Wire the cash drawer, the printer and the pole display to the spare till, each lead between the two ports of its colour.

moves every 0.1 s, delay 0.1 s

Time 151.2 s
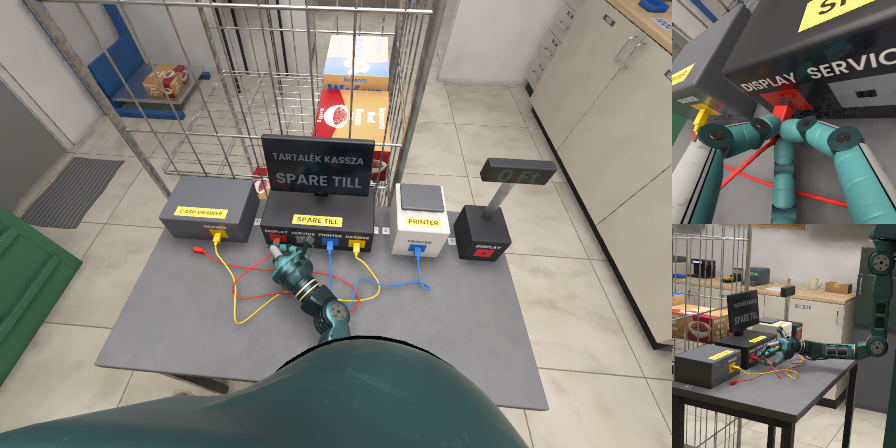C554 R465667355455539581551585488004t500488653i504502650m488507653e506647242 E517554

hold
R500499506499501500500
R500498508498501500500
R500497508497500500500
R500498508
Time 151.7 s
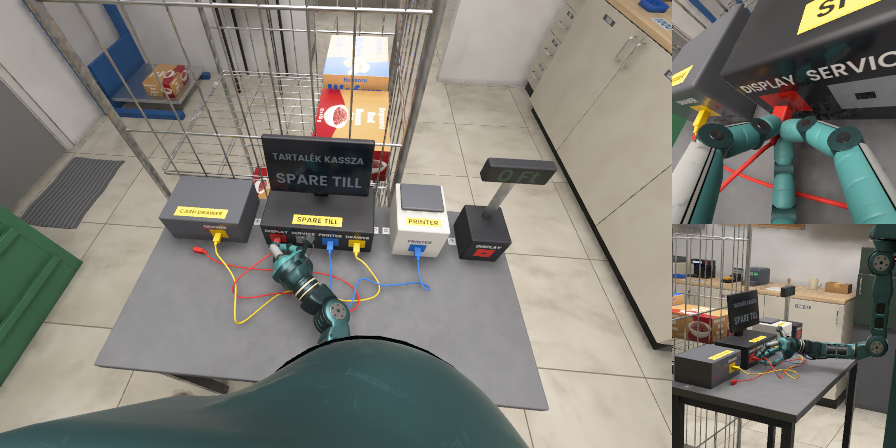C554 R465667355456540580551585486004t500489652i504503650m487507653e506647242 E517554

R500502508501500500500
R500506508505501500500
R500505508506501500500
hold
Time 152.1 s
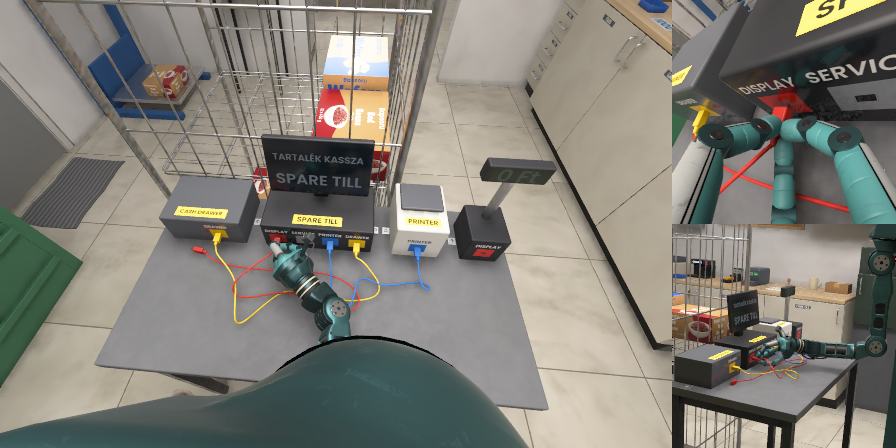C554 R465668356455539580551585487004t500489652i504503650m487508653e506647243 E517554

R500497508497501500500
R500493509492501500500
R500493510493501500500
hold
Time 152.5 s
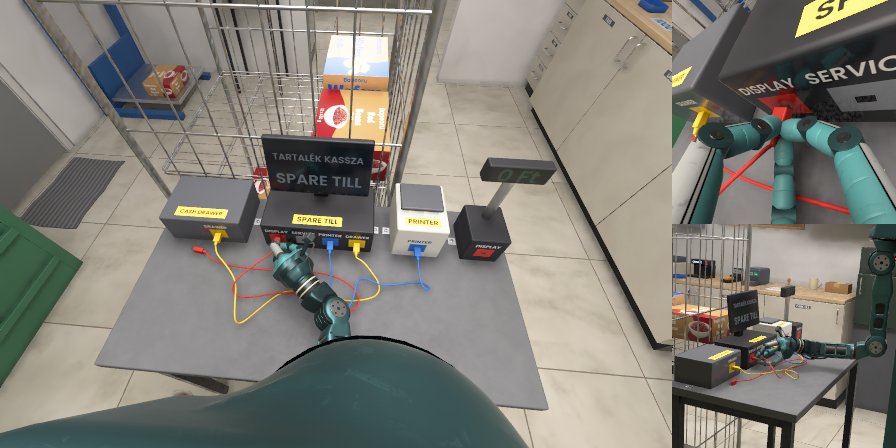C554 R465667356455542579551585485004t500489652i505503650m487508653e506647244 E517554

R500502507504500500500
R500507506509500499500
R500507507509501499500
R499504507
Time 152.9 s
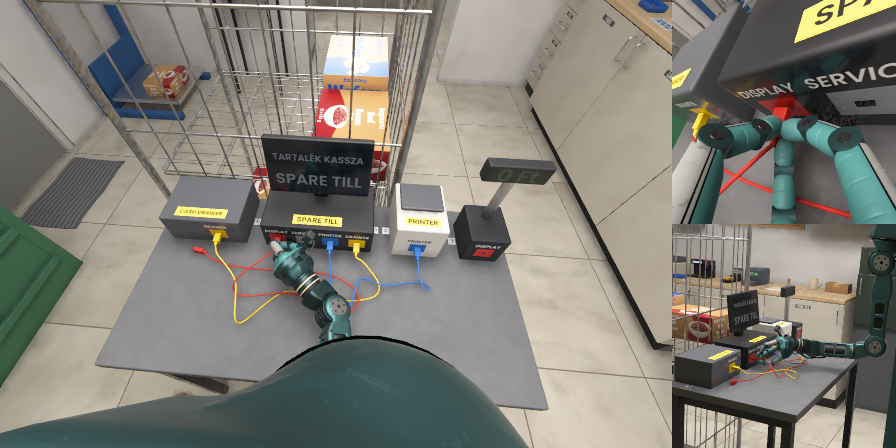C554 R465667357455539580551585487004t500489652i505503650m487508653e505647244 E517554

R499500507498501500500
R499496508494501500500
hold
hold
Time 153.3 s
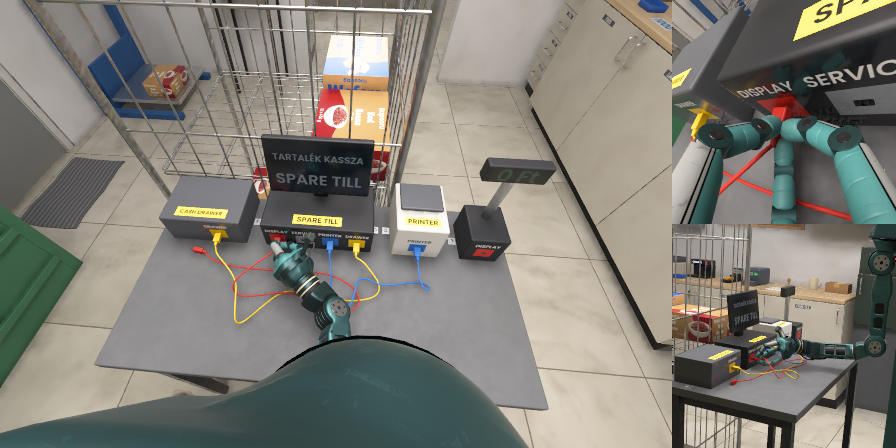C554 R465667357455540580551585486004t500489652i505503650m487508653e505647244 E517554

hold
R500499508
R500498509
hold
R499498509
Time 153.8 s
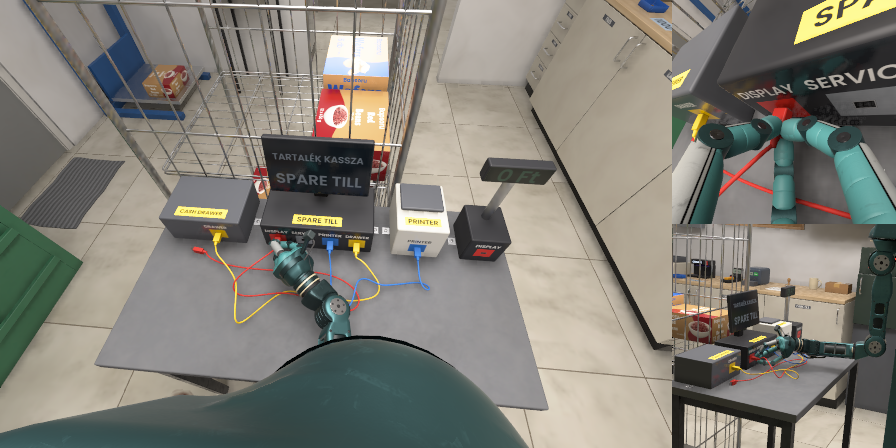C554 R465667357455541579551585485004t500489652i505503650m486508653e505647244 E517554

R499500509
R499501508
R499501503
R498501499
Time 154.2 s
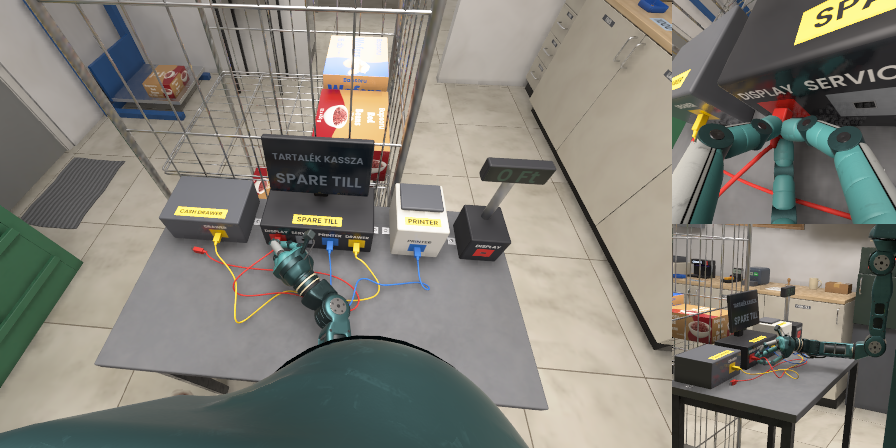C554 R465667357455541579551585485004t500490652i505503650m486508653e505647245 E517554

R499501501501500500500
R499500504i498499499m510494496
R499500503t500502498i502501500m507496497
Rt500495500i508505502m500500499
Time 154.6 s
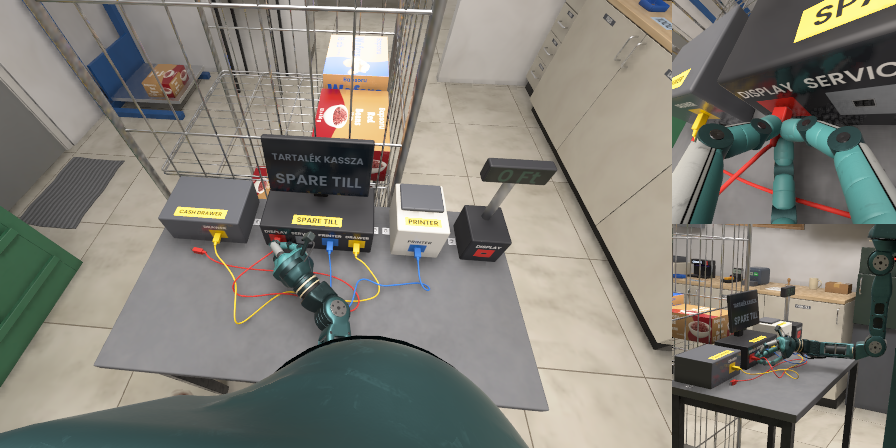C554 R465667356455540580551585486004t500489652i505503650m487508653e505647243 E517554

R499501502t500491500i512507502m496502499
R499501501t500491501i511506503m495503500
R500500499i507504501m495503500
R502498497t500498500
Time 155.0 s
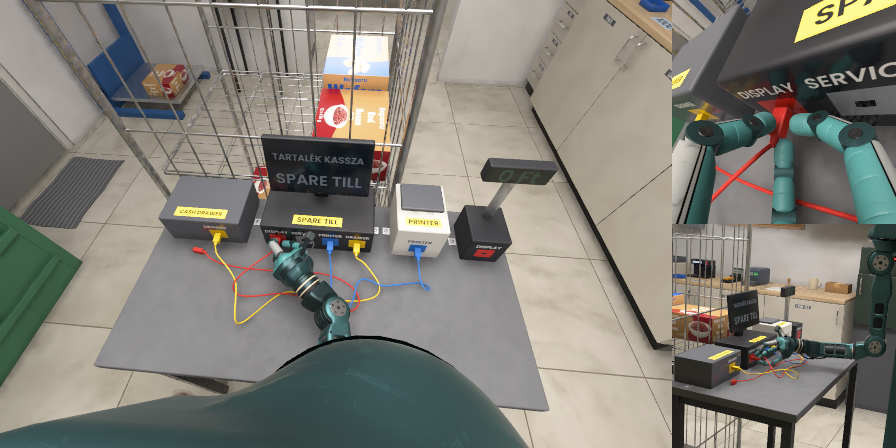C554 R465667356455540580551585486019t500481652i514508652m484509652e506647243 E517554

R506495493m499500500
R509493489
R511488486
R510484484
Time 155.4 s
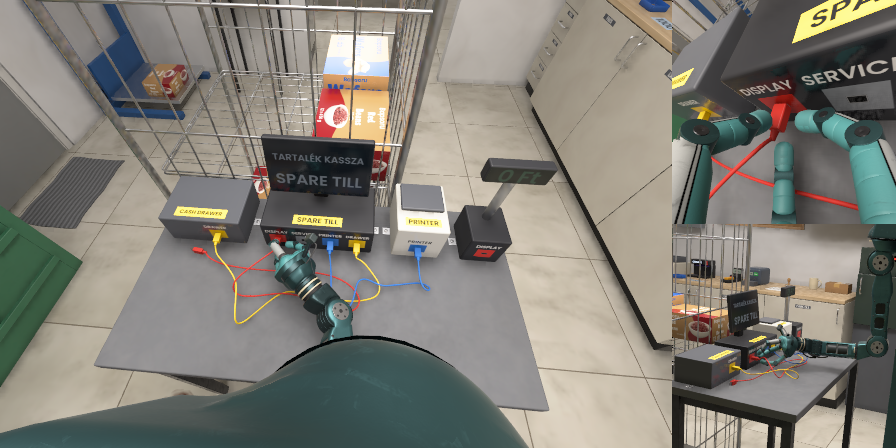C554 R467665353455540580551585486025t500479652i518510652m482511652e506646240 E517554

R506489489
R502496496
hold
hold
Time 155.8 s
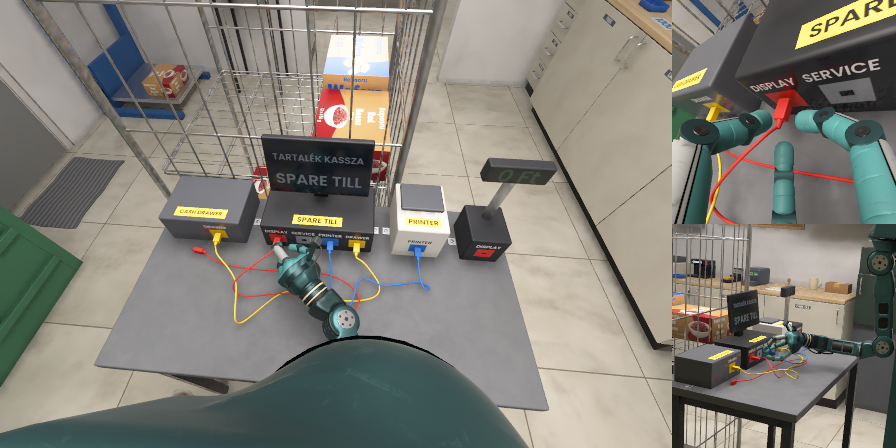C554 R470661349455540580551585486025t500479652i518510652m482510652e505646235 E517554

hold
hold
R495493494497498498500t500494500i506503500m495503500
R490486489493496495500t500488500i511506500m490506500
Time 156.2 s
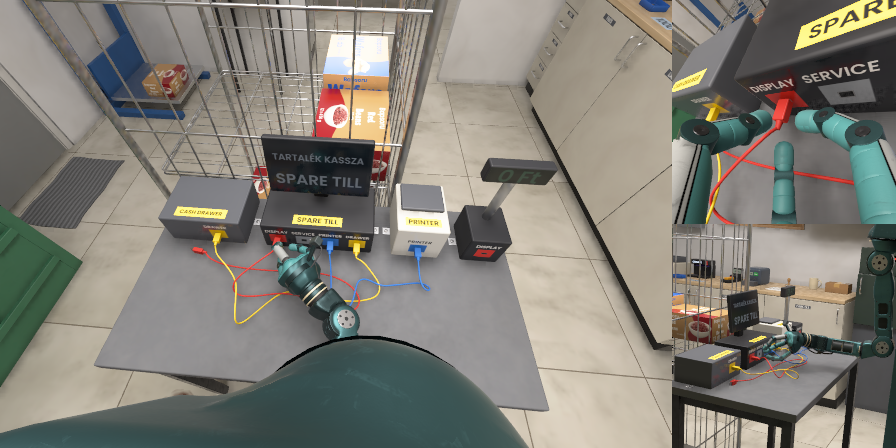C554 R470661349455540580551585486025t500479652i518510652m482510652e505646235 E517554

R483483487490494492500t500484500i514508500m486508500
R476484489487492491500t500483500i516509500m484509500
R469486491486492490500t500483500i516509500m484509500
R463489493485492490500t500482500i516510500m484509500
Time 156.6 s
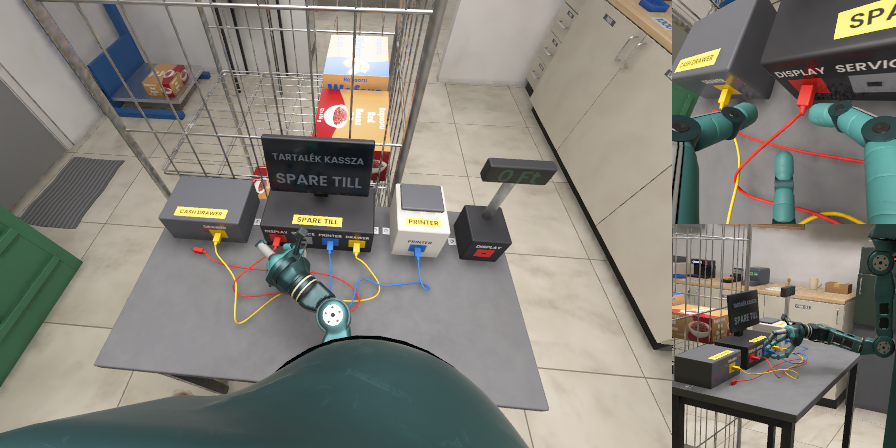C554 R463655344454555570561577480056t500463652i531518652m469518652e506646235 E517554

R458491494485492490500t500482500i516509500m484509500
R454493495485492490500t500482500i516510500m483510500
R451496497485492490500t500483500i516509500m483510500
R449498499485492490500t500483500i516509500m484509500
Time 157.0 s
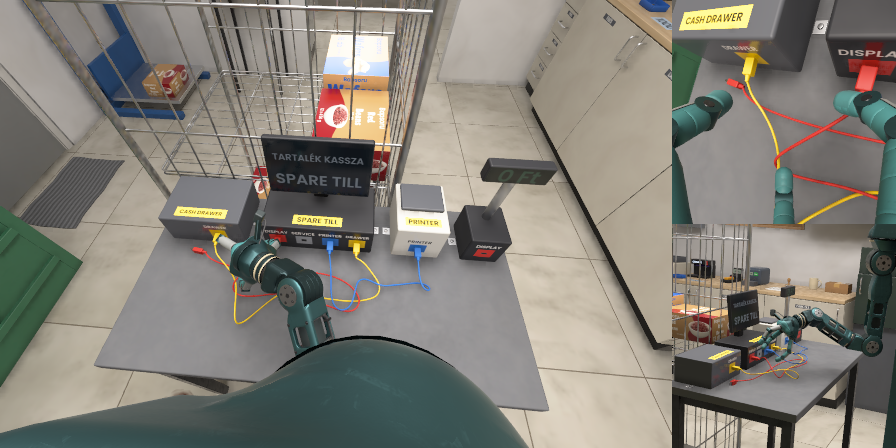C554 R445652341456574551574562473101t500440653i551529653m449529653e504647250 E517554

R449500500485492490500t500485501i516509500m484509500
R449501501485492490500t500488500i512507499m488507499
R451504503485491491500t500491499
R453506504486491491500t500495499i503502500
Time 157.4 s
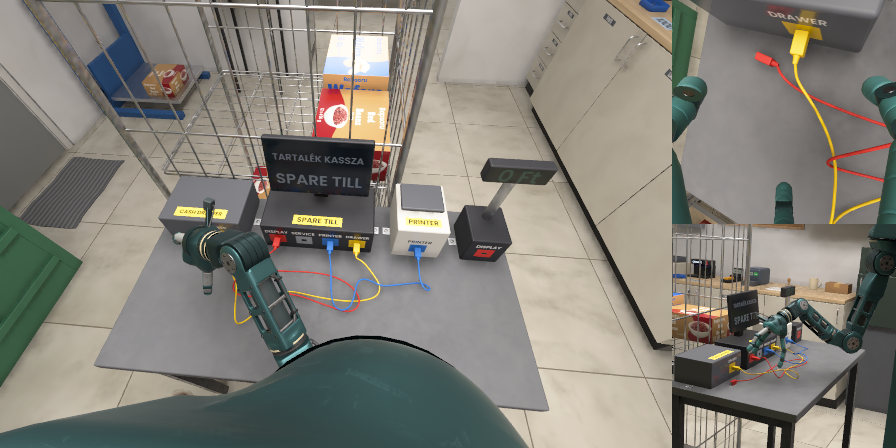C554 R424652340464589528585543471146t500420653i570541653m429541653e490642271 E517554

R457508506486492491500t500498500
R461510508486492490500
R467513509486491490500t500501500
R474515510486492491500
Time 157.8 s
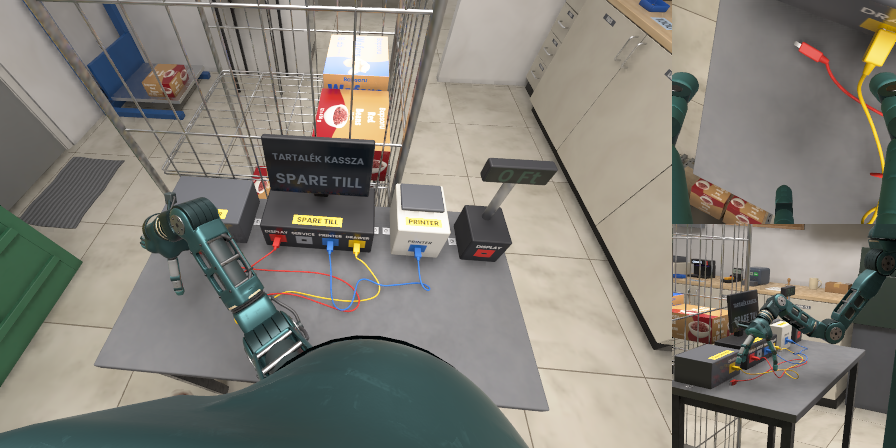C554 R406656342476597505594524474148t500415653i574543652m427542652e474630287 E517554

R484516511489494493500
R492515510493496495500
R497510506497498498500
R500504502
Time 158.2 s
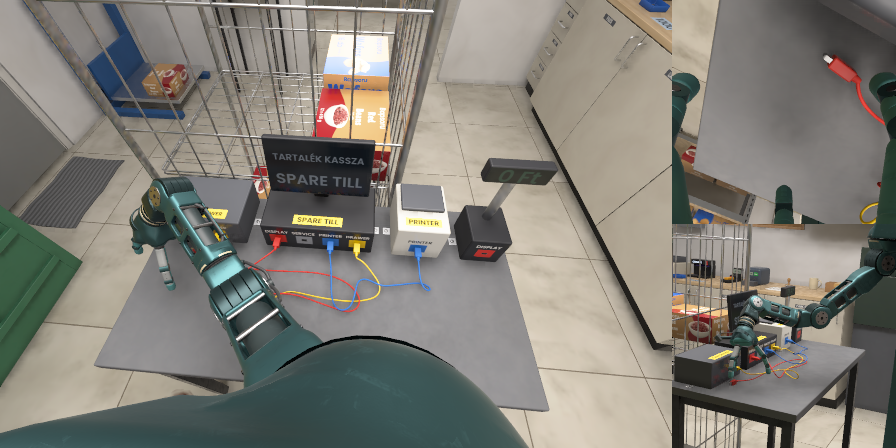C554 R398662346488598486598510481148t500416652i574542652m427542652e464615299 E517554

hold
hold
R502509501500500500500
R503517502
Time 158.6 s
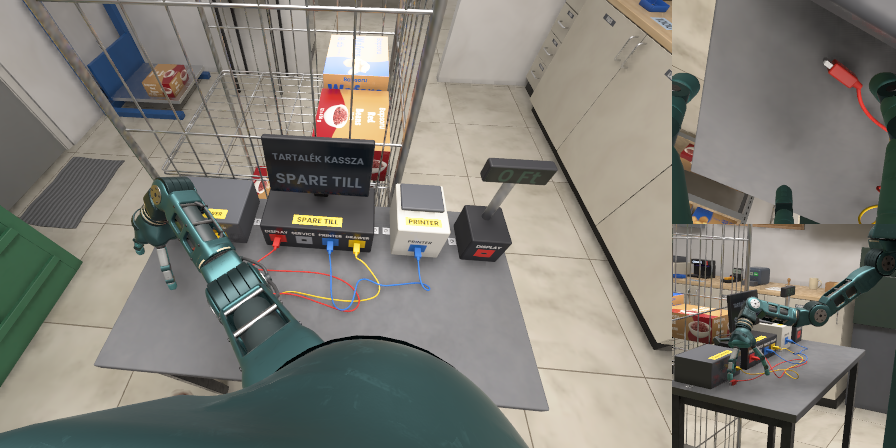C554 R398663346488598486598509481148t500416652i574542652m427542652e463614300 E517554

R503519501
R501516499
R500511497
R499506495
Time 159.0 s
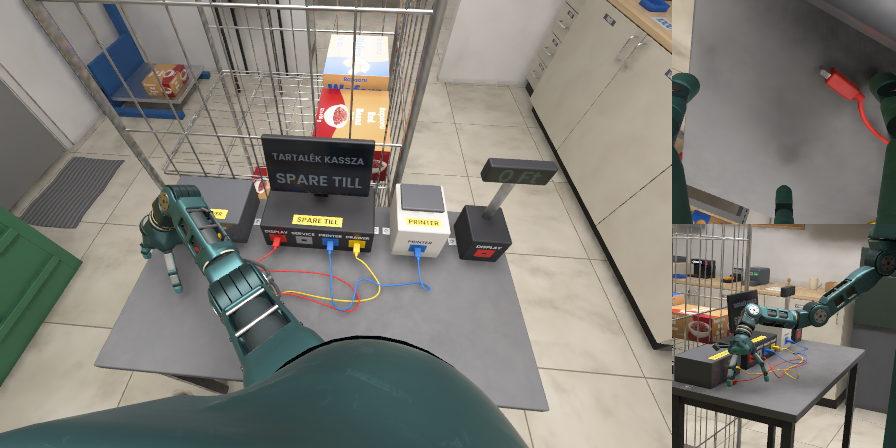C554 R399670347488598485598509481148t500416652i574542652m427542652e464614300 E517554

R499502492
R499500489
R499500484
R498500478
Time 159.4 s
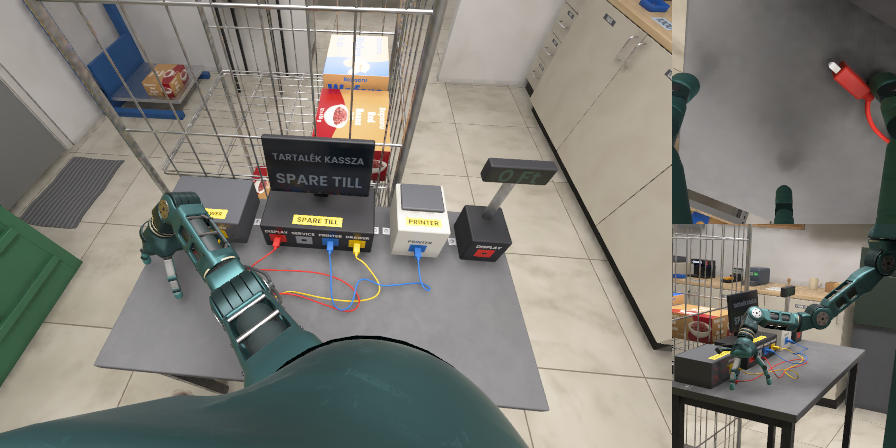C554 R398672344488598486598509481148t500416652i574542652m427542652e464617297 E517554

R497500473
R496500471
R496500469
R497500470
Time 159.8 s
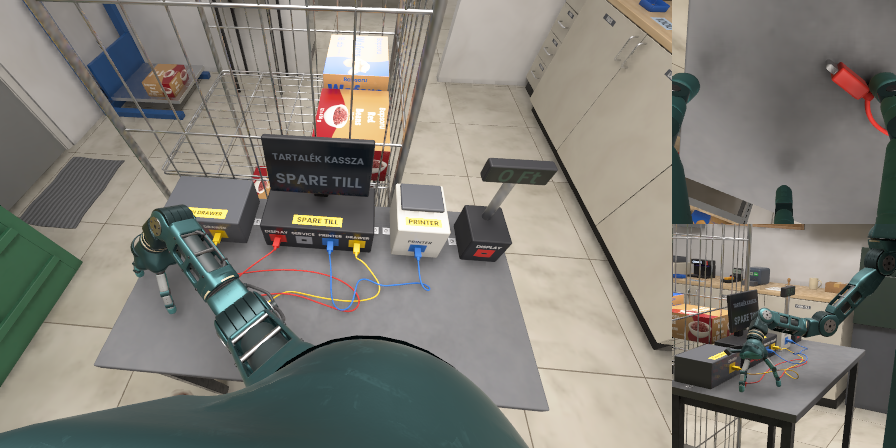C554 R397672333488598486598510481148t500416652i574542652m427542652e466624290 E517554

R497500472
R497500475
R498500479
R499499485
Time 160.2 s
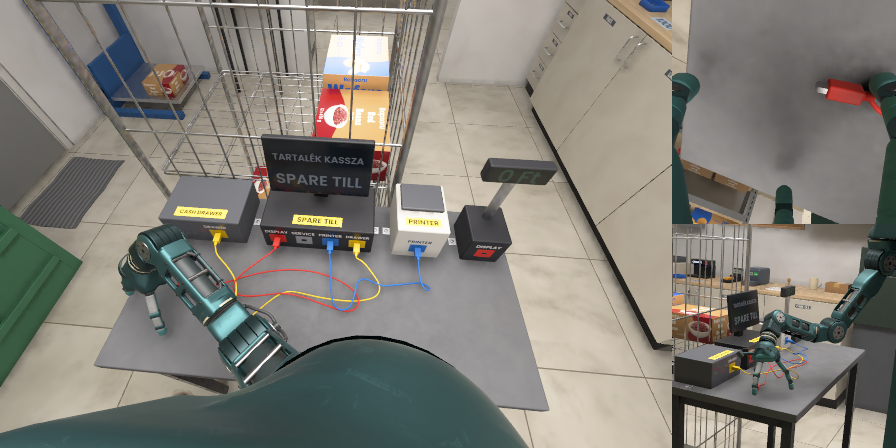C554 R395672321488598486598509481148t500416652i574542652m427542652e467629282 E517554

R501497494
R502492502t500503500i497498500m503498500
R506484509t500509500i492495500m508495500
R510477515t500512500i490494500m511494500
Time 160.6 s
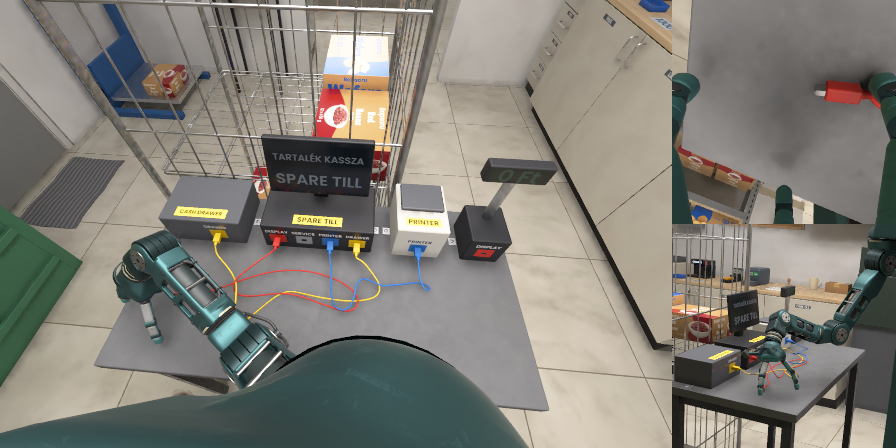C554 R396670318488598486598509481148t500417652i573542653m428542652e468631280 E517554

R513474519t500510500i490495500m510494500
R514477520t500507500i491495500m510494500
R510486513t500505500i491495500m510494500
R504495505t500505500i491495500m510494500
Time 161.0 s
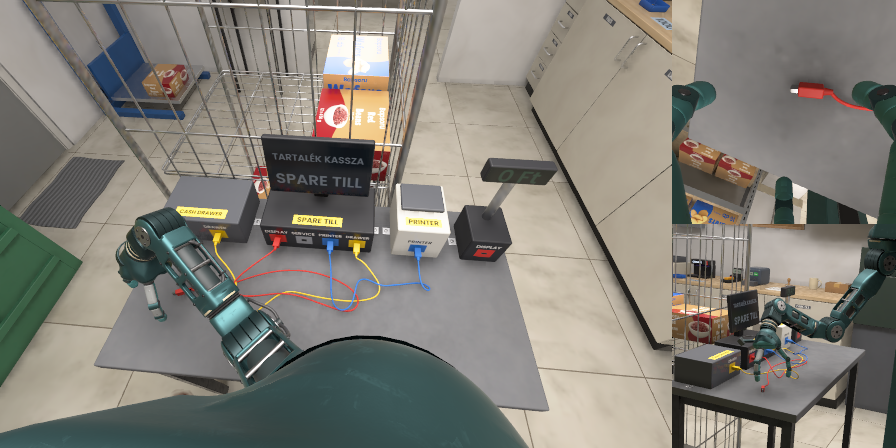C554 R400660325488598486598510481122t500430653i560535653m441534652e468628285 E517554

Rt500506500i490495500m510494500
Rt500507500i490494500m510494500
Rt500508500i490494500m510494500
Rt500509500i490494500m510494500
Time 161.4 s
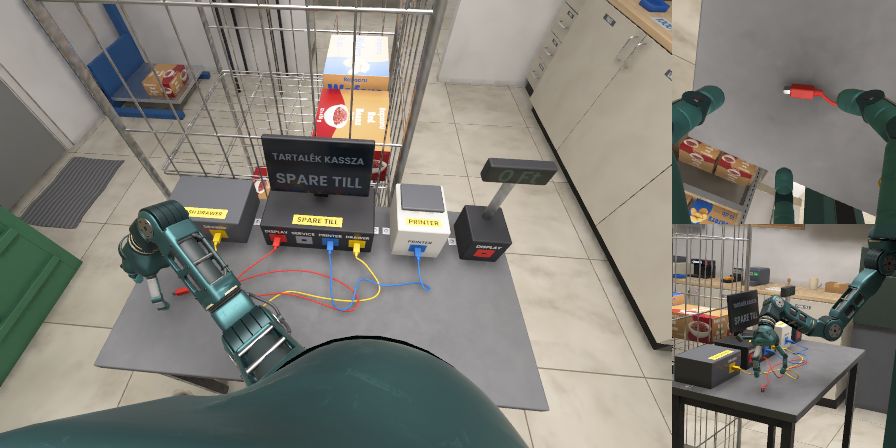C554 R402659326488598486598509481099t500437653i549528653m453527652e468628286 E517554

Rt500509500i490494500m510494500
Rt500509500i490494500m510494500
Rt500509500i489494500m510494500
Rt500512500i489494500m510494500
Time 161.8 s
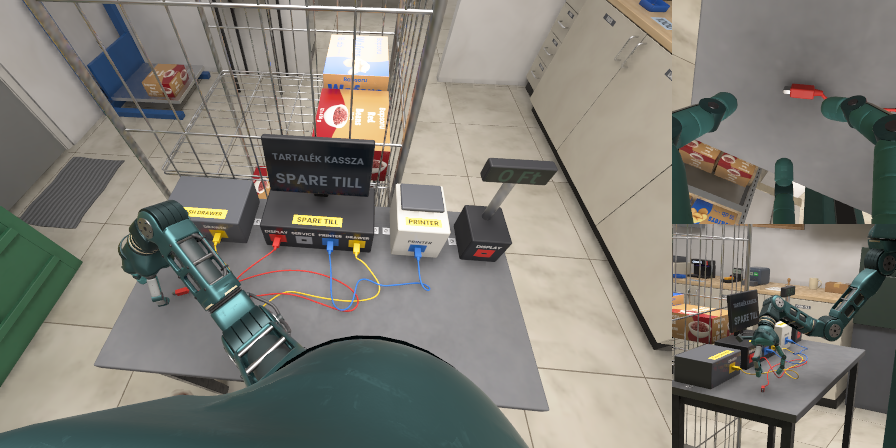C554 R402659326488598486598509481073t500448653i537521653m465520653e468628286 E517554

Rt500512500i489494500m511494500
Rt500512500i489494500m511494500
Rt500512500i490494500m505497500
Rt500513500i494497500m505497500
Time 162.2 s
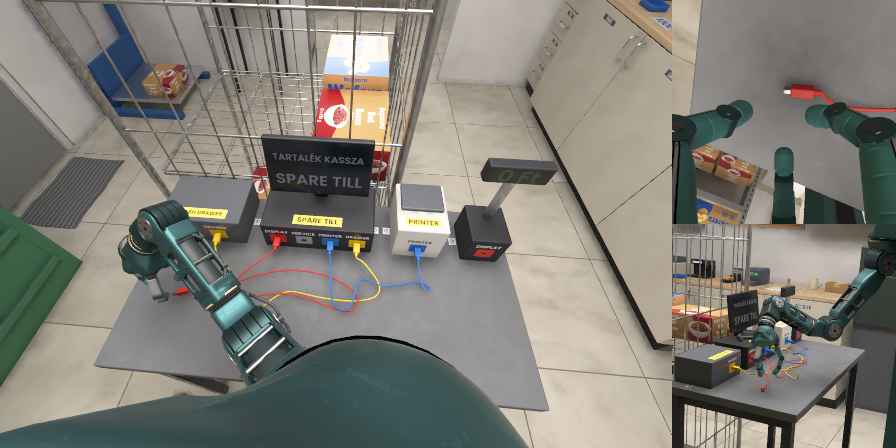C554 R402659326488598486598509481045t500463653i524514653m477513653e468628286 E517554

Rt500513500i496498500
Rt500504498i493496497m507496497
Rt500501500i499499500m501499500
R500500500500499502500t500503499i497498498m503498499
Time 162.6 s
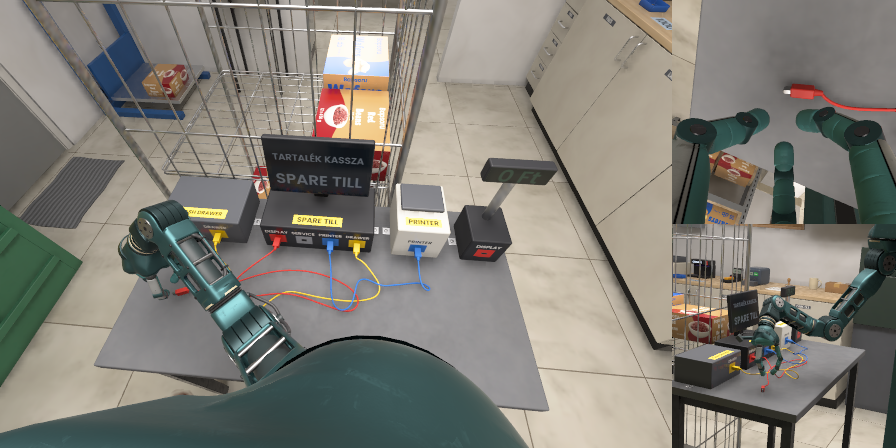C554 R402659326488598486598509481025t500477652i517510653m482510652e468628286 E517554

R500501500500497506500t500512496i489494494m511494494
R501502501501496510500t500500501i502501500m499501500
R502505501501494513500t500499501i505503502
R501506502501493515500m493504504
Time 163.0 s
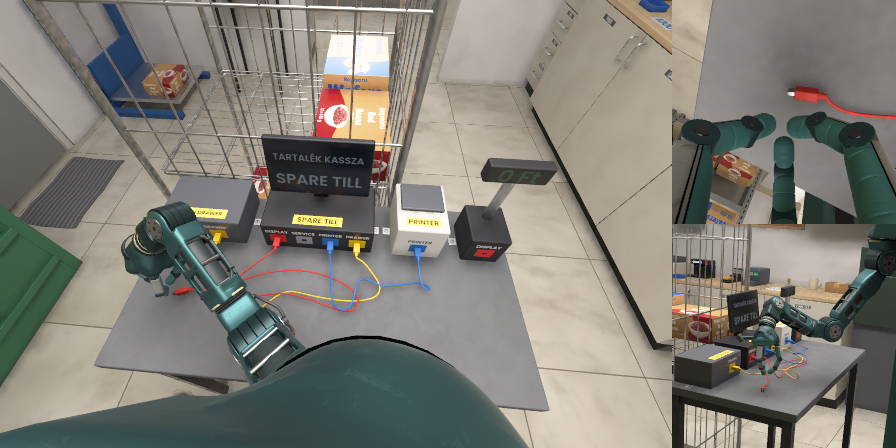C554 R401660326481597486597517485010t500483650i510506649m489506649e471629286 E517554

R501508502502493516500
R500509502502493516500
R500510502501493516500
R500510503501493516500
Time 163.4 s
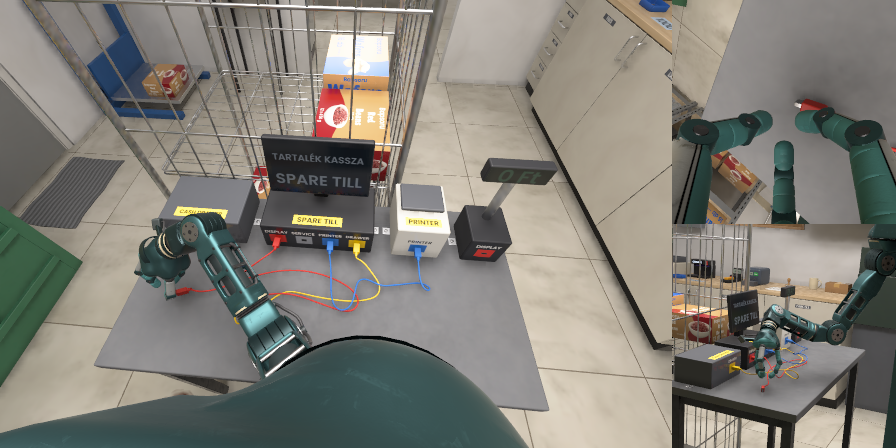C554 R401663327461591485592539496024t500479652i518510652m482510653e478634284 E517554

R500510503501493516500
R501510502502493515500
R501508502502494513500
R500508501501496510500
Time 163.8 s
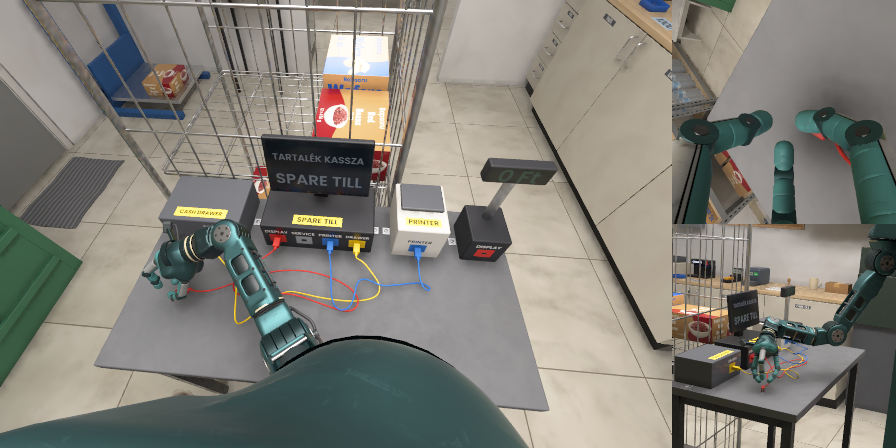C554 R401666328443580482581559506024t500479652i518510652m482510653e483635284 E517554

R500512500
R500515499
R500513500
R499509501
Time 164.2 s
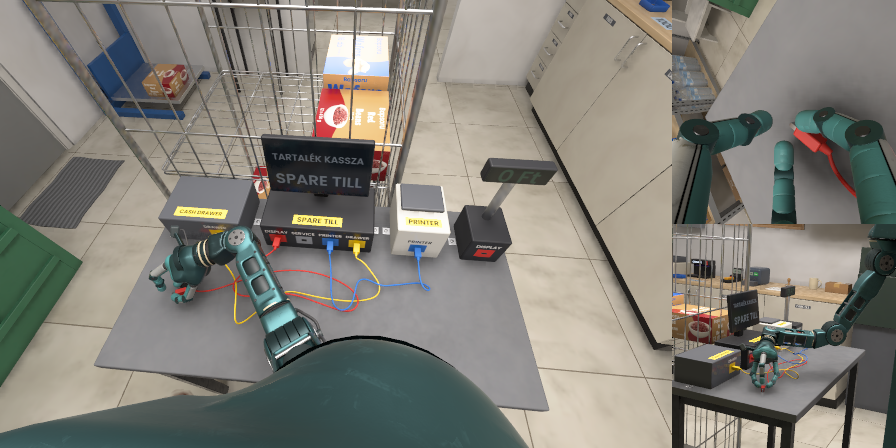C554 R400671328437575481575565509024t500479652i518510652m482510653e484635284 E517554

R499505503
R499502505
R497500507
R496500508
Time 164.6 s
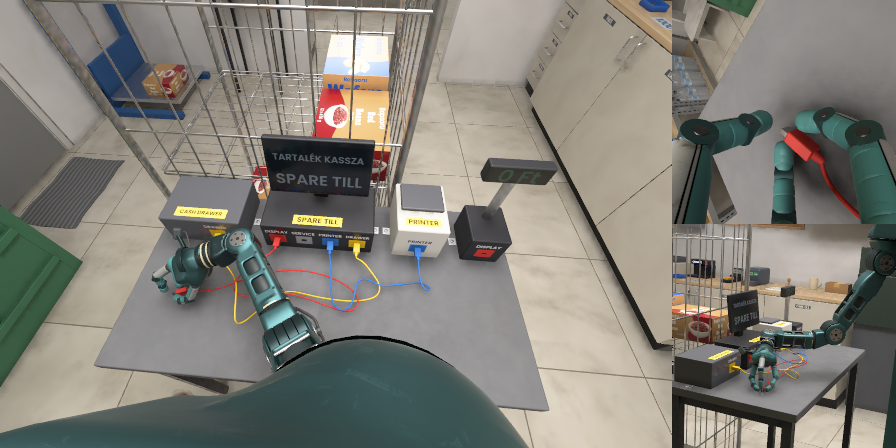C554 R400674329437575481575565509024t500479652i518510652m482510653e483634286 E517554

R496500509
R498499507
R500497502
R503495498
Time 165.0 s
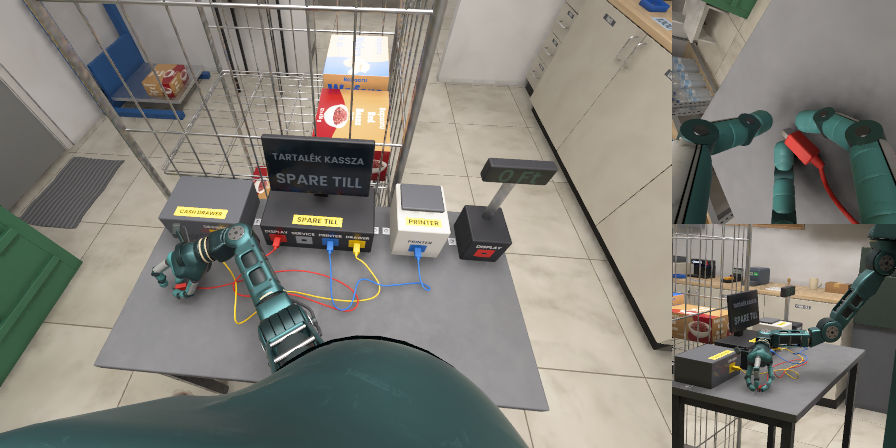C554 R399674333437575481575565509024t500479652i518510652m482510653e481632289 E517554

R506491497
R512486499
R522486503
R526489504
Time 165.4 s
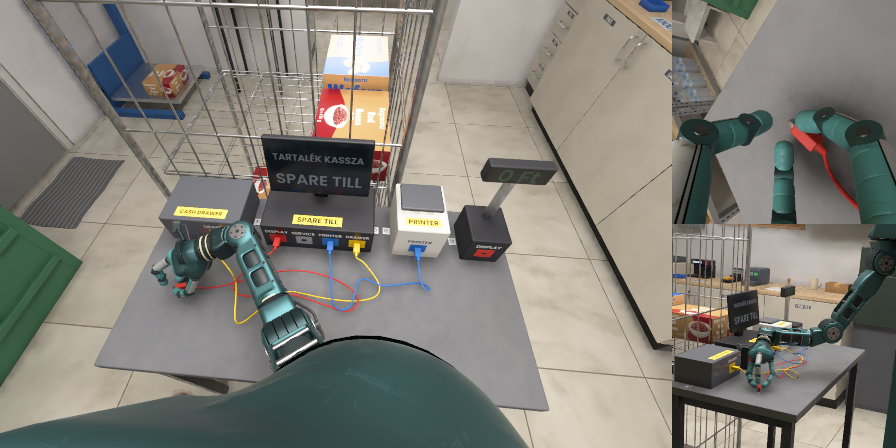C554 R401670332437575481575565509024t500479652i518510652m482510653e483633287 E517554

R517494503
hold
hold
hold
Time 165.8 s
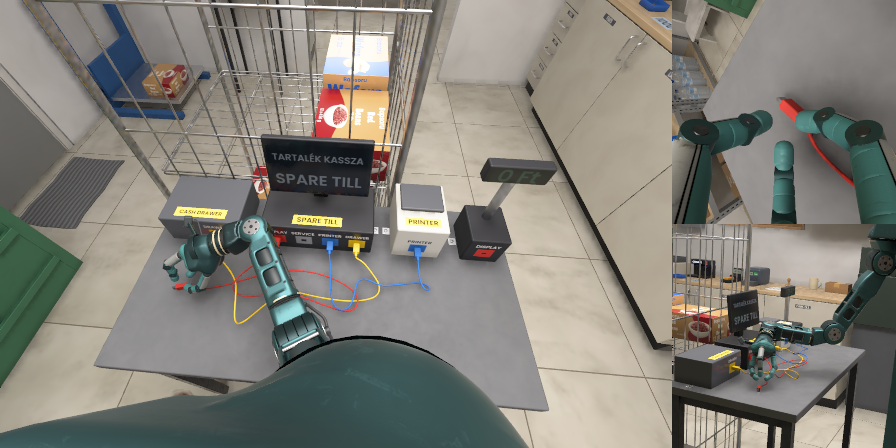C554 R408667333437575481575565509024t500479652i518510652m482510653e486635286 E517554

hold
R499493500502496497500t500496501i504502501m496502500
R498485500505493493500t500494501i505503501m495503500
R496474500507491490500t500495500i504503500
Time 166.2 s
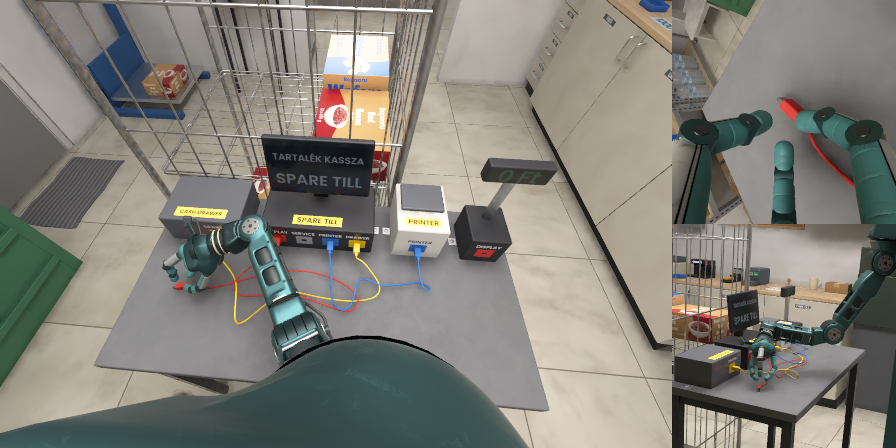C554 R408666333438576480576564511025t500479652i518511652m482511653e486634287 E517554

R495467500508490488500
R494465499508489487500
R494469499508488487500
R493480499508488487500
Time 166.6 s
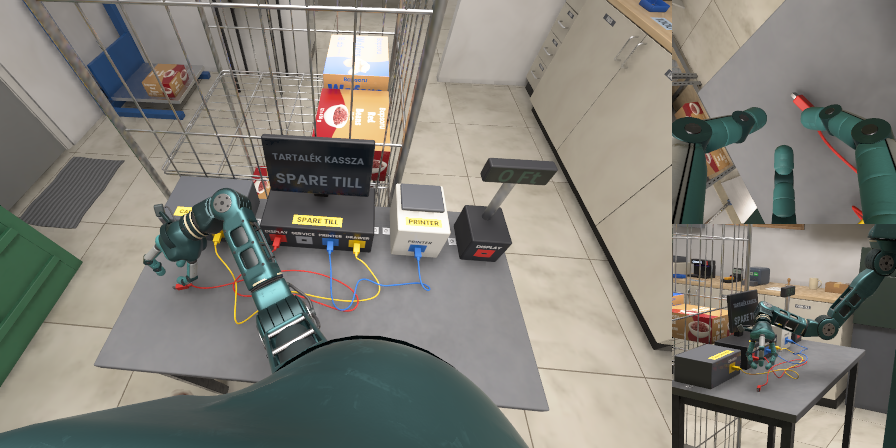C554 R407654333455587482582549529035t500474652i522513652m478513653e479628293 E517554

R493494499509489487500
R493512498509489487500
R493526498508489488500
R494537498508489488500
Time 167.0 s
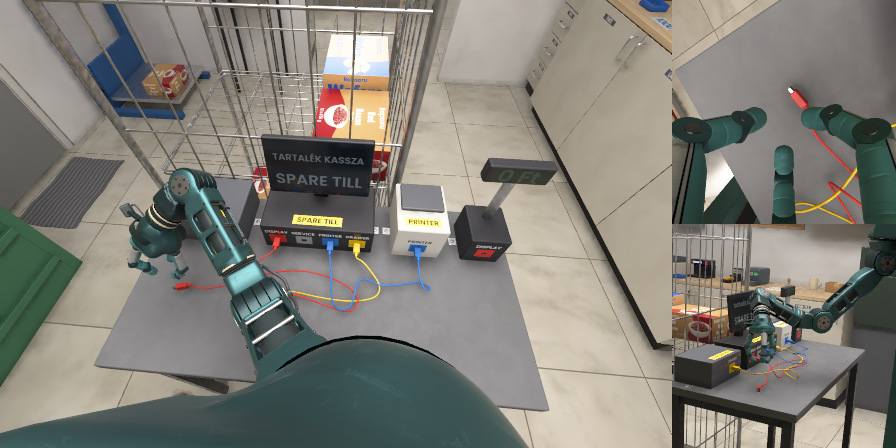C554 R404651333475596488583528548035t500474652i523513652m477513653e470621297 E517554

R494541499508489488500
R495537499508489488500
R497529499508490490500
R498522500505494494500
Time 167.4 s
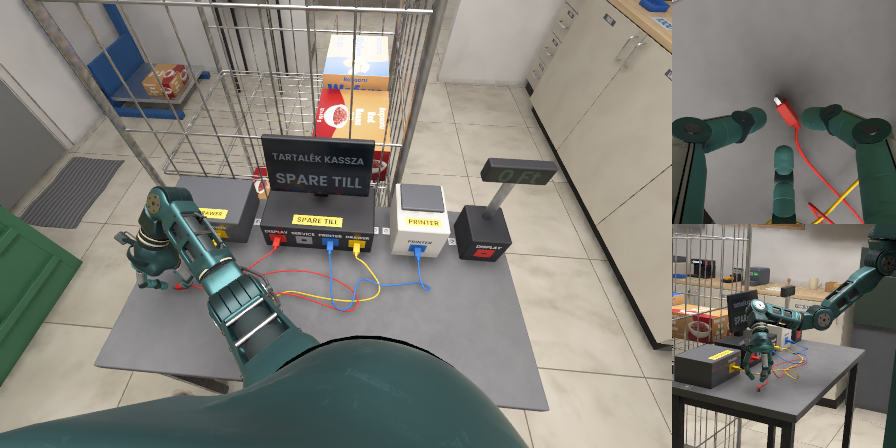C554 R402667332494600496577507563035t500474652i523513652m477513653e463617296 E517554

R500517500t500502500i498499500m503498500
R501510500t500504500i496498500m505497500
R501505500t500504500
Rt500504500i496498500m505497500
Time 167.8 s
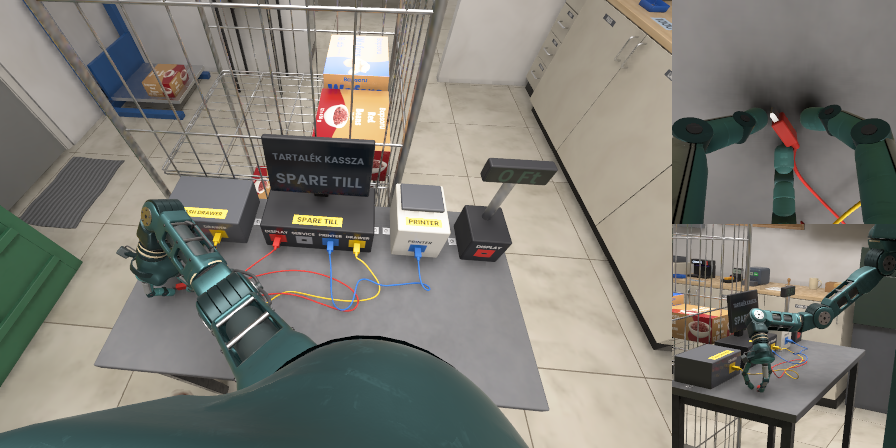C554 R402675332500600500574500567031t500476652i521512652m480512653e460615296 E517554

R500501500t500504500i496498500m505497500
Rt500504500i496498500m505497500
Rt500504500i496497500m505497499
Rt500504500i496497500m505497500
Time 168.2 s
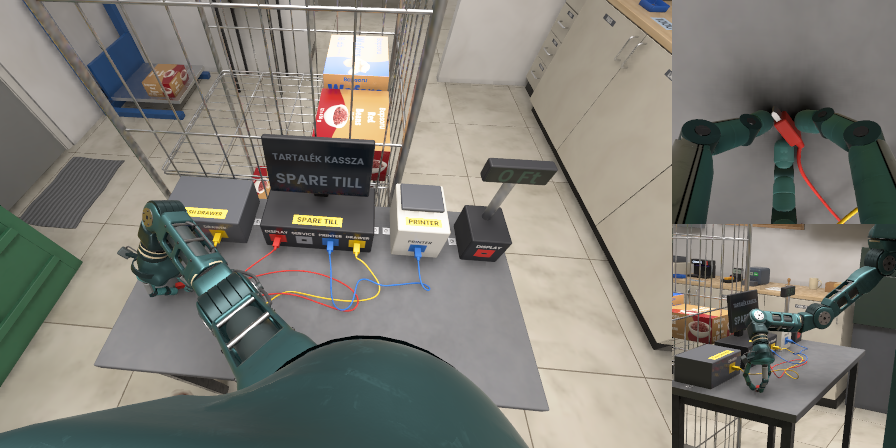C554 R402675333500600500574500567020t500481652i517510653m485509653e460615296 E517554

R500500500500501500500t500499500i499500500m503498500
R499500500500507500500t500503499i495497498m504498498
R499500499500513500500t500506497i491495495m508495495
R500500499500517500500t500509496i488493493m510494493
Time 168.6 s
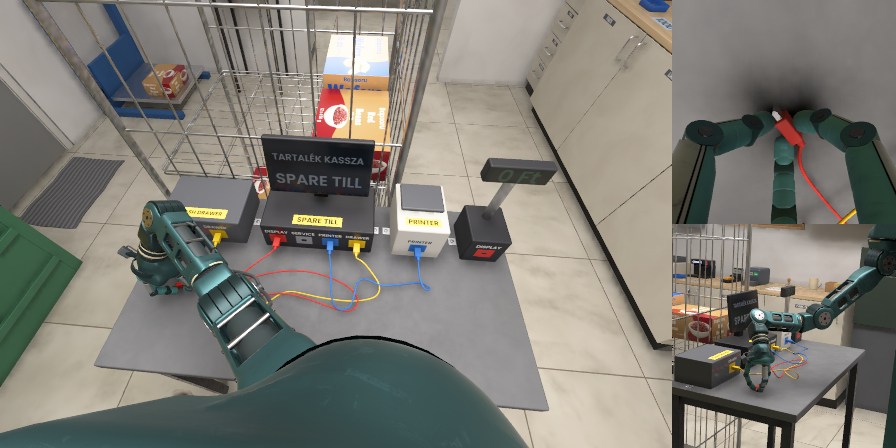C554 R402675333500600500577500564017t500482652i516509653m488507653e461616295 E517554

R500500499500519500500i488493493
R499499499500520500500m509495495
R499500499500520500500
R499500499500519500500t500504498
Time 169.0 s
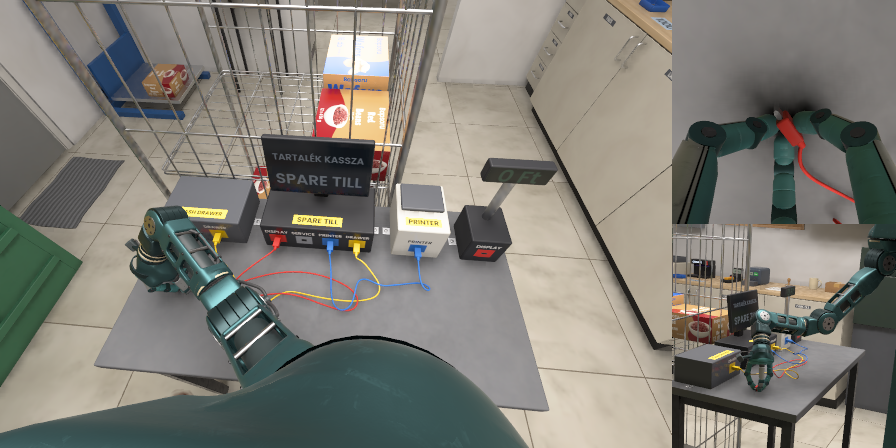C554 R402675332500600500591500541012t500486651i515509652m490506651e463621292 E517554

R499500499500519500500
R499500499501520500500
R500500499501518500500i489493494
R500500499500511500500t500500499i493496496m503498497
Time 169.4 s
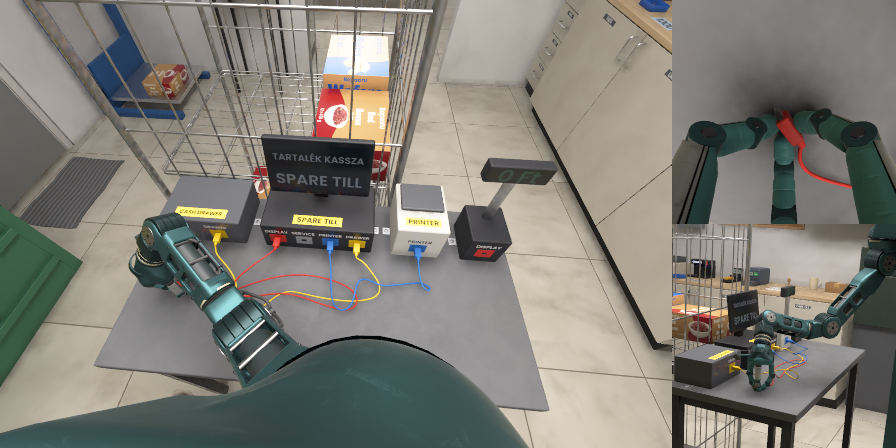C554 R402675332500600500599500514012t500486651i515509652m490506651e465625288 E517554

R500500500500504500500t500493501i501501499m494503500
Rt500488502i506504500m488507501
Rt500488502i507504500m487507502
hold
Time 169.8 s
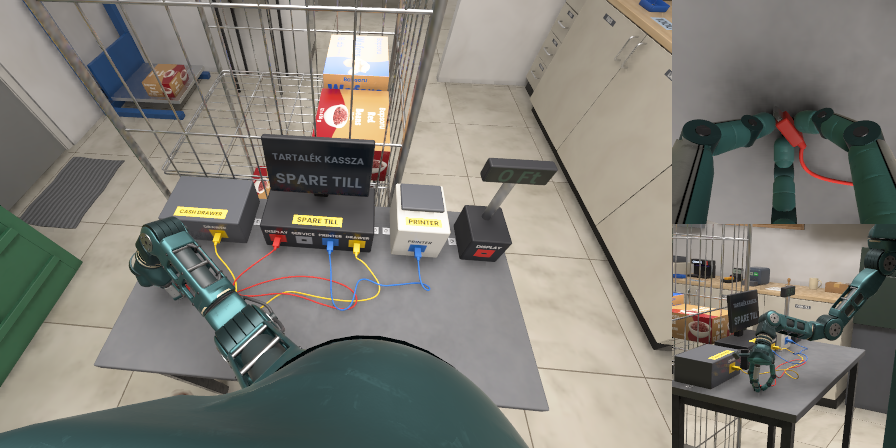C554 R402675332500600500600500503021t500480651i517510652m486508651e466626286 E517554

Rt500498500
Rm499501500
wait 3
R500499500
R500497500
